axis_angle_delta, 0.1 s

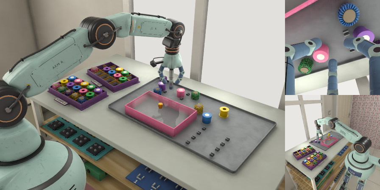R -140 -687 67, 0 -1 -100, 59 -81 1, 44, tips 0 -30 146, 26 15 147, -26 15 147. Base. Camera -852 301 737, 57 -64 -52, -75 -66 -2

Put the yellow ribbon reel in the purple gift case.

position: -0.4 0.0 -0.1; rotation: 0.81 -0.59 0.00 0.5; gripper: 4.4; thumb: 0.0 0.0 0.0; index: 0.0 0.0 0.0; middle: 0.0 0.0 0.0
base: -3.9 -0.1 0.0
